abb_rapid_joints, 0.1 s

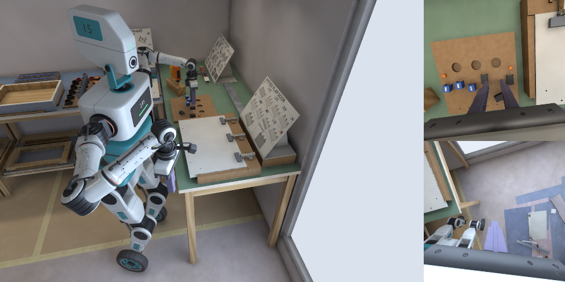R joints 97 68 -68 112 104 -115 47, 378 -340 279, 0 0 -100, 0 -100 0, 0. L joints 86 117 -96 113 -92 81 21, 223 566 83, 0 0 -100, 42 -91 0, 33. Torso joints 377. Base. Camera 636 -933 1028, -14 76 -64, 98 19 1
T_ROB_R: MoveAbsJ [96.9,68.4,-68.0,111.7,103.6,-115.1,46.8], vmax, fine, tool0;
T_ROB_R: g_MoveTo 0.0;
T_ROB_L: MoveAbsJ [86.5,116.7,-95.9,112.8,-91.9,80.9,21.1], vmax, fine, tool0;
T_ROB_L: g_MoveTo 32.6;
Set_torso [376.7];
Set_base [0.0,0.0,0.0];

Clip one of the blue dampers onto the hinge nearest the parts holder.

T_ROB_R: MoveAbsJ [96.7,68.5,-68.1,111.8,103.5,-115.0,46.7], vmax, fine, tool0;
T_ROB_L: MoveAbsJ [87.7,120.8,-97.4,107.7,-91.8,80.7,12.0], vmax, fine, tool0;
Set_torso [377.8];
Set_base [-0.1,0.0,0.0];
